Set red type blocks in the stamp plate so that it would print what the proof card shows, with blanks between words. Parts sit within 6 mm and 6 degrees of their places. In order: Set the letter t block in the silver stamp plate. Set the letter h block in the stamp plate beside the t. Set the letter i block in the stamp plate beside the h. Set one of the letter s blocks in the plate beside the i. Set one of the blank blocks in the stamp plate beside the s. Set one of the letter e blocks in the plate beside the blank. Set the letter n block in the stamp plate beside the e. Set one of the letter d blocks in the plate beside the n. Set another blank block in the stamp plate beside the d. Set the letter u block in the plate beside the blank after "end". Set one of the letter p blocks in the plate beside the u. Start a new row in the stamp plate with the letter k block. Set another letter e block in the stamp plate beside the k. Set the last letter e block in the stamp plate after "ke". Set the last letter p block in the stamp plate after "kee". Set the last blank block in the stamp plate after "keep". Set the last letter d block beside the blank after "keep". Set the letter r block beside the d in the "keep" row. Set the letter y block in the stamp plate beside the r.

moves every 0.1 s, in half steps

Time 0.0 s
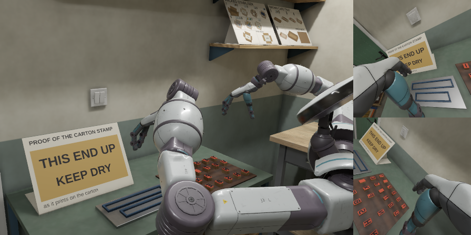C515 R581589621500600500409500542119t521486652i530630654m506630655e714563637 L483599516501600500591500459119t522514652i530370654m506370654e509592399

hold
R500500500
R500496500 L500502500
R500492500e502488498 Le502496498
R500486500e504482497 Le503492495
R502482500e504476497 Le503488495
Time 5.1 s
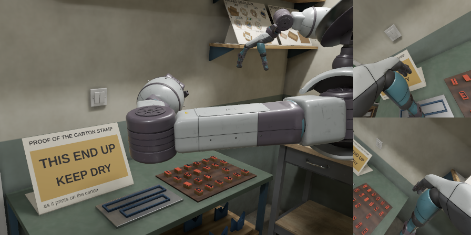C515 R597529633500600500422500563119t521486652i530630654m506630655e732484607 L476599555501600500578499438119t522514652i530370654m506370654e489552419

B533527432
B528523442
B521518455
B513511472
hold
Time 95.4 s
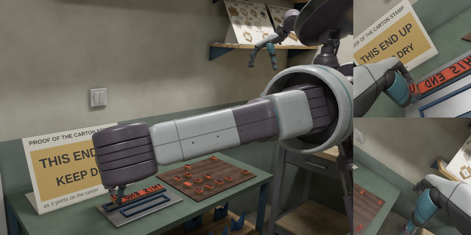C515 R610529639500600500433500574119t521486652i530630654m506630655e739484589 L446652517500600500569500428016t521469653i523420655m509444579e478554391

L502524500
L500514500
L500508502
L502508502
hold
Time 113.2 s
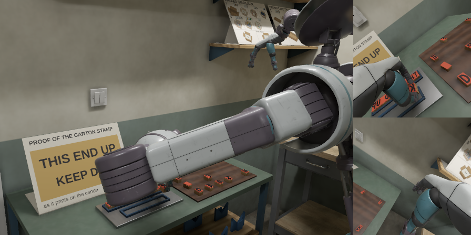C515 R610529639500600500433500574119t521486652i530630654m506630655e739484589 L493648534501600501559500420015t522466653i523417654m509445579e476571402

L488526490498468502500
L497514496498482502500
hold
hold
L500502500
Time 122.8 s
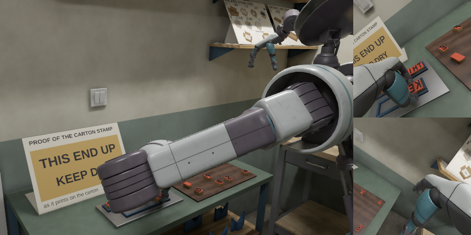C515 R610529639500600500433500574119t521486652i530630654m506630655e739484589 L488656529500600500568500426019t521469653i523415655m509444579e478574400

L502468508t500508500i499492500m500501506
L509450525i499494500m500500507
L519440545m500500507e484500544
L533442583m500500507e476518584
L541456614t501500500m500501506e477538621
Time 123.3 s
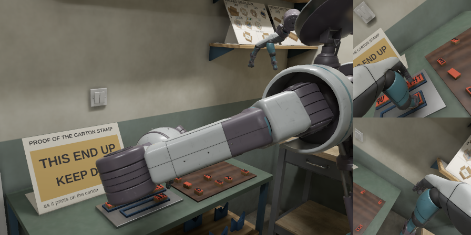C515 R610529638500600500433500574119t521486652i530630654m506630655e739484589 L493643541500600500568500426030t521477653i522408655m509445589e475574408

L550482633500502500500m500501505e484556646
L551500635m500500502e495558650
L548524623m500500502e507558639
L542534610e515550619
L531544577500502502500
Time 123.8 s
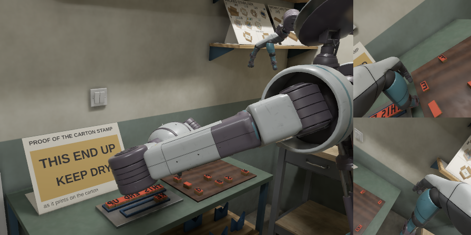C515 R610529639500600500433500574119t521486652i530630654m506630655e739484588 L505647572500600500567499426029t522476653i522408655m509445593e474587443

L520546549
L508536521
L503520506502502500500
L500508498
hold
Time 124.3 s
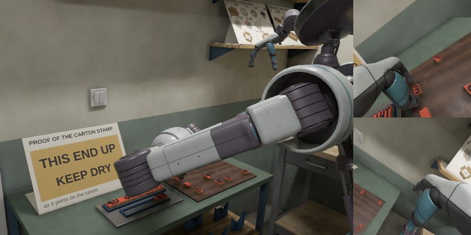C515 R610529639500600500433500574119t521486652i530630654m506630655e739484589 L506653576500600500566500425029t522476653i522408655m509445593e477592449

L500502500
hold
hold
L507510503500498500500t500497500i501504500
L511520506500496500500t500495500i501505500
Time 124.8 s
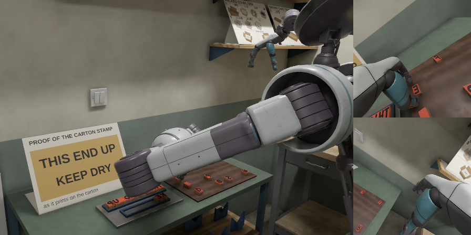C515 R610529639500600500433500574119t521486652i530630654m506630655e739484589 L507654576500600500567500425027t522475653i522410655m509445593e477592450

L509526506
L503520504t500496500i500505500
Lt500497500i500505500
L500504498t499497500i500505500
Lt500496500i501505500
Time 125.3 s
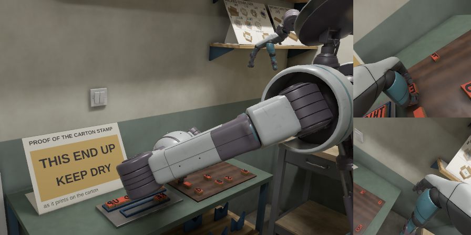C515 R610529639500600500433500574119t521486652i530630654m506630655e739484589 L508657577500600500567500426019t522470653i523416655m509445593e479595451

Lt500496500i501505500
Lt500499500i500502500
L500494500t500495499i500506499m500500498
L500480498t501491498i501510497m500501496
L493460487t501490498e486476489
L483440467t501488497i502512497m500500496e480462469
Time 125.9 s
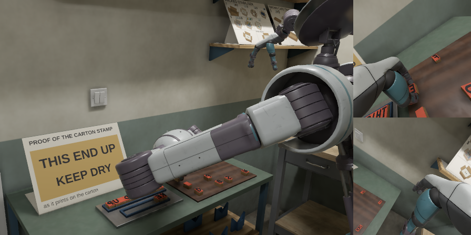C515 R610529639500600500433500574119t521486652i530630654m506630655e739484589 L508654576500600500567500426015t521468653i523419655m509446590e477593450

L472436442m500500496e476454441
L462442418m500500496e479450412
L452458401t501489498m500500496e485448391
L448472392e493446379
L448488390m500500496e500446376
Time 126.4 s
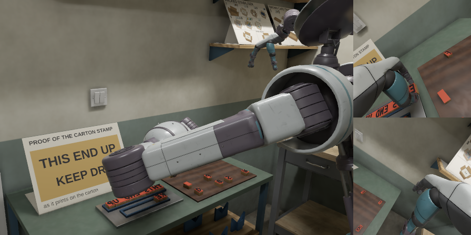C515 R610529639500600500433500574119t521486652i530630654m506630655e739484589 L498641556500600500567500426015t521468653i523419655m509446584e473581428

L448500390e508446376
L448512392m500500496e517448378
L447524394500498500500e523448386
L456534411
L469542435m500499499
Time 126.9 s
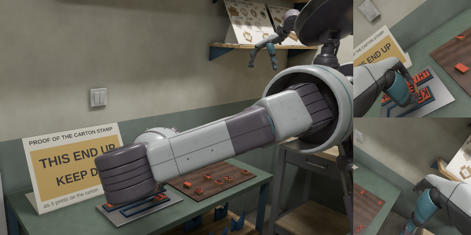C515 R610529639500600500433500574119t521486652i530630654m506630655e739484589 L485645530500600500568500427015t521468653i523419655m509446579e477568399

L481536465
L491526485
L497512496
hold
hold
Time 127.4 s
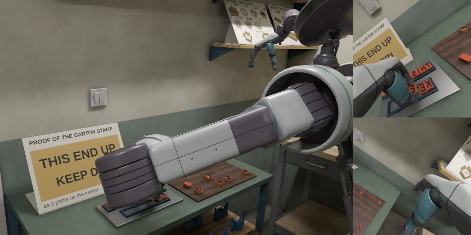C515 R610529639500600500433500574119t521486652i530630654m506630655e739484589 L483650525500600500568500427016t521468653i523419655m509445579e479567394

hold
hold
L502504502500498500500
L503508504500496500500
L502518502
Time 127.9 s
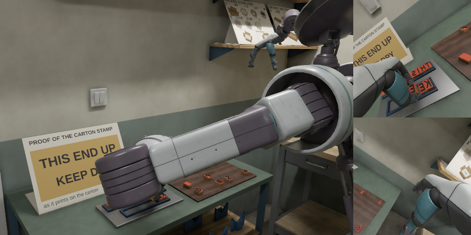C515 R610529639500600500433500574119t521486652i530630654m506630655e739484589 L483651525500600500569500427016t521468653i523419655m509445579e479568395

L500526502500498500500
L500524500
L500516500
L500508502
L505508503
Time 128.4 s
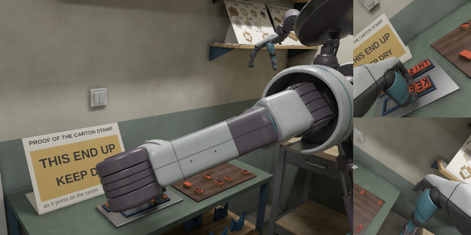C515 R610529639500600500433500574119t521486652i530630654m506630655e739484589 L483656525500600500569500428016t521468653i523419655m509445579e479570396

hold
hold
hold
Lt501494499i501506499
L500504500t500501500i500501500
Li500499500
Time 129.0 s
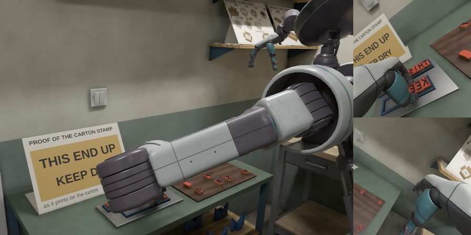C515 R610529639500600500433500574119t521486652i530630654m506630655e739484589 L483656526500600500569500428017t521468653i523418655m509445579e479571396

Lt500501500
L500500500t500501500i500499500
L500496502t500501500i500499500
L502484502t500505500i499495500m500500501
L507470507t501508500i499490499m500501507
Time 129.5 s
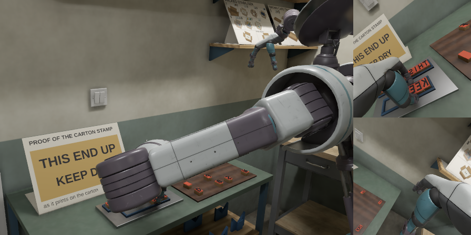C515 R610529639500600500433500574119t521486652i530630654m506630655e739484589 L484654526500600500569500428022t521472653i522414655m509445579e479571396

L520454520500502500500t501506500i499492500m500500507
L538444537500504500500m500500507e486502535
L561446560500504500500m500500507e482518563
L574456575498504500500m500501506e478534588
L584472584498506498500m500500505e482550605
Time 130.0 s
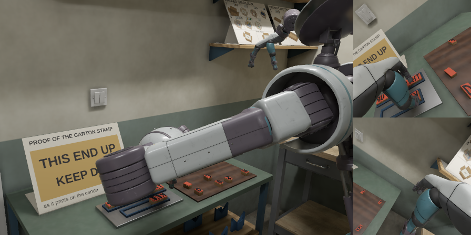C515 R610529639500600500433500574119t521486652i530630654m506630655e739484588 L497643539500600500567500426030t522477653i522407655m509446591e475573407

L586482585e488554614
L588490585500504500500t500499500e495556619
L586494587500506502500e502552624
L588504585e510554624
L586508587500504500500e516550623
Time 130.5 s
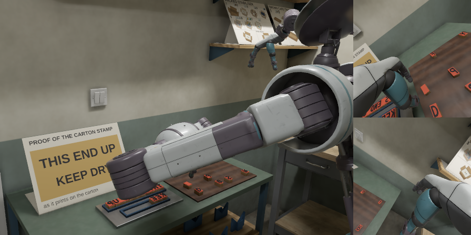C515 R610529639500600500433500574119t521486652i530630654m506630655e739484589 L518641560500600500564500423029t522476653i522407655m509445593e475587437

L586514585500504500500e523548620
L586522585500506500500e529548617
L585528583500506500500e536546611
L580534578500506500500e540544602
L563536561e537534574
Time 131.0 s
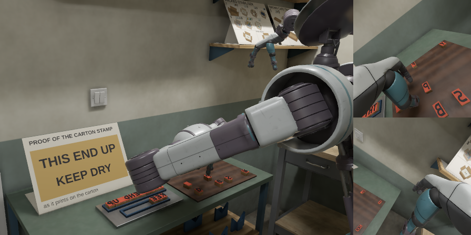C515 R610529639500600500433500574119t521486652i530630654m506630655e739484589 L539648581500600499561499420029t522476653i522407655m509445593e482598466

L543538541502504500500e527526544
L520528520502504500500
L507518507502506500500
L500508500
hold
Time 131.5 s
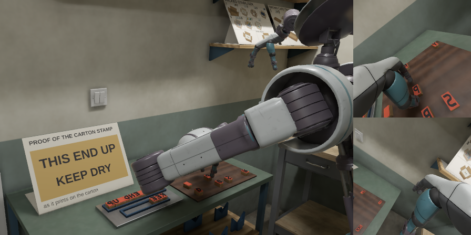C515 R610529639500600500433500574119t521486652i530630654m506630655e739484589 L543653584500600500558500418029t522476653i522407655m509445593e486602472

hold
hold
L504510501500498500500t499498500i500503500
L509520502500496500500t500495500i501506500
L508526500500496500500i501506500
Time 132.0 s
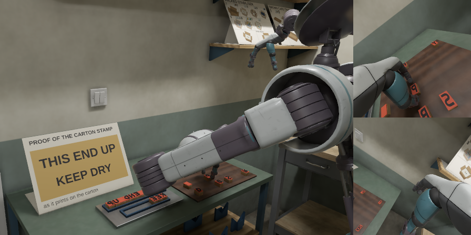C515 R610529639500600500433500574119t521486652i530630654m506630655e739484589 L544655585500600500559500419025t522473653i522411655m509445593e487603472

L502518502t500496500i501507500
L500512500t500496500i501506500
Li500506500
Lt500496500i500506500
Lt500499500i500502500
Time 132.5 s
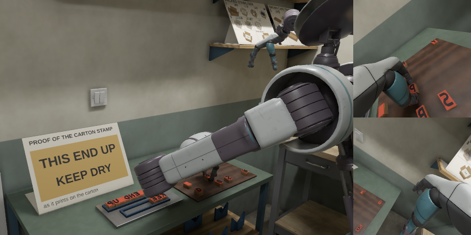C515 R610529639500600500433500574119t521486652i530630654m506630655e739484589 L545657585500600500560500420018t522470653i523418655m509445593e488605472

Lt500496499i501505498m500500499
L500492498t500492498i501509497m500501496
L497478496t500489498i501511497
L486460489t501489498m500500496e484478493
L470446471500498500500m500500496e473466475
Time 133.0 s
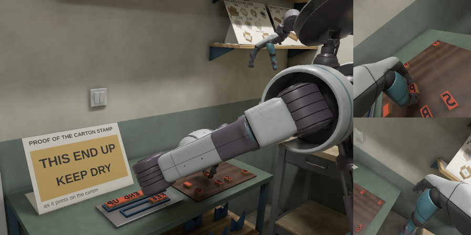C515 R610529639500600500433500574119t521486652i530630654m506630655e739484589 L543652583500600500560500420016t521469653i523419655m509446588e487603471

L447442449500496500500m500500496e461458445
L425446427500496500500m500500496e455452413
L409458412498496500500e455448386
L402468405498496500500m500500496e461446371
L400478405e469444363
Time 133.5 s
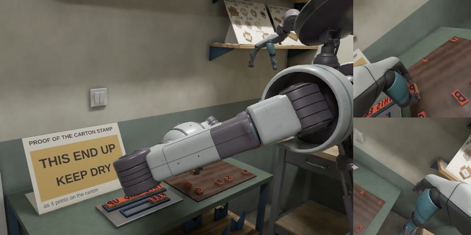C515 R610529639500600500433500574119t521486652i530630654m506630655e739484589 L523641564500600500563500422016t521469653i523419655m509446582e477591449

L402490405500496498500m500500496e479442359
L400494405500496498500e489438360
L400500405500496500500e498436362
L400508403498496500500m500498499e507436366
L400512405500496500500e514434373
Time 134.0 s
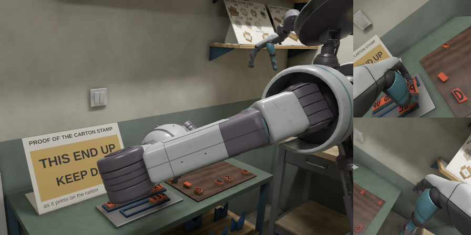C515 R610529639500600500433500574119t521486652i530630654m506630655e739484589 L498641540500600500565500424016t521469653i523419655m509445579e474576414

L403518409500496500500e520436384
L409528412500496498500
L423530427500496500500
L445534448500496500500
L468534470500496500500
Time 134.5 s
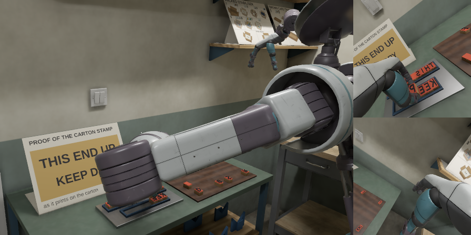C515 R610529639500600500433500574119t521486652i530630654m506630655e739484589 L479648522500600500567500426017t521469653i523419655m509444579e479564392

L485522487500496500500
L495512495
hold
hold
hold
L502504502500498500500
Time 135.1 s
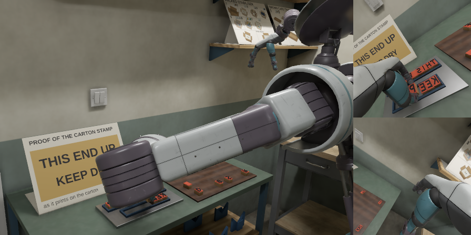C515 R610529639500600500433500574119t521486652i530630654m506630655e739484589 L478650521500600500568500427017t521469653i523419655m509444579e480564390

L503510504500496500500
L503520504
L500526502
L500524500
L500514500
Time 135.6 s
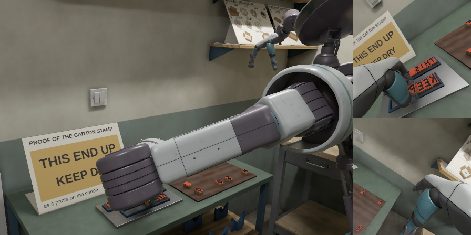C515 R610529639500600500433500574119t521486652i530630654m506630655e739484589 L478655521500600500570499428017t521469653i523419655m509444579e480567392

L502508502
L505506503
L505504503
hold
hold
L502504500t501492498i501508498
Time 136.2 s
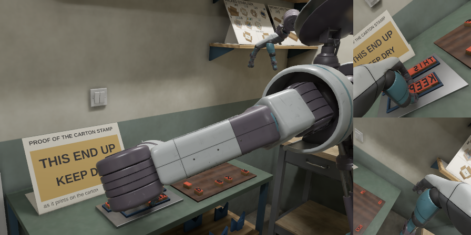C515 R610529639500600500433500574119t521486652i530630654m506630655e739484589 L479656522500600500570500428017t521469653i523419655m509444579e480568392

Lt500497500i500503500
Lt500501500i500499500
hold
Lt500501500
L500496500t501501500i500500499
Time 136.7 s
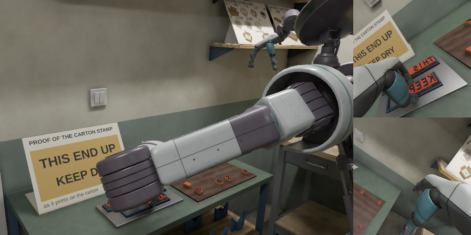C515 R610529639500600500433500574119t521486652i530630654m506630655e739484589 L479656522500600500570500428019t520470653i523417655m509444579e480568392

L500484502t501503500i500498500
L505468505t501507500i499492500m500501504
L518450519t500507500i499491500m500502508
L536440536500498500500t500504500m500502509e486500531
L556444558t500501500m500501509e477516560
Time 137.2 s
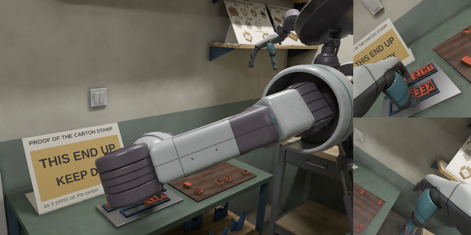C515 R610529639500600500433500574119t521486652i530630654m506630655e739484588 L484646526500600500570500429029t521477653i522408655m509446587e479567394

L569456574
L579476582498498500500m499500504
L582488586
L584504586500498500500e491566620
L582514584500498500500e499564620
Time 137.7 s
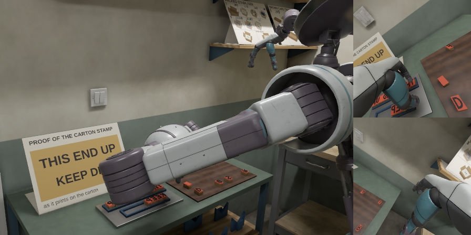C515 R610529639500600500433500574119t521486652i530630654m506630655e739484589 L503642547500600500571500430029t521477653i522407655m508446592e474580419

L581528582m500499501e509564618
L576536579500498500500e517564611
L561544560500498500500e519554586
L538544537
L516530517500498502500
